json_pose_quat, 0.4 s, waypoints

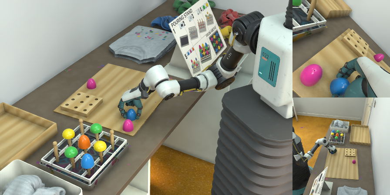R 384 -404 23, 0 1 -100, 74 -68 0, 35, tips 15 20 124, 24 69 125, 6 71 125, -10 40 64, -21 39 58. Base. Camera 921 855 1025, -36 -75 -56, -90 43 0
{"arm": {"position": [0.384, -0.404, 0.023], "rotation": [0.002, -0.916, -0.402, -0.003], "gripper": 0.035, "thumb": [0.015, 0.020, 0.124], "index": [0.024, 0.069, 0.125], "middle": [0.006, 0.071, 0.125], "ring": [-0.010, 0.040, 0.064], "little": [-0.021, 0.039, 0.058]}, "base": [0.000, 0.000, 0.000]}

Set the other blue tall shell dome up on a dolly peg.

{"arm": {"position": [0.388, -0.405, 0.052], "gripper": 0.019, "thumb": [0.015, 0.029, 0.123], "index": [0.023, 0.064, 0.124], "middle": [0.006, 0.066, 0.124], "ring": [-0.010, 0.041, 0.061], "little": [-0.021, 0.039, 0.054]}}
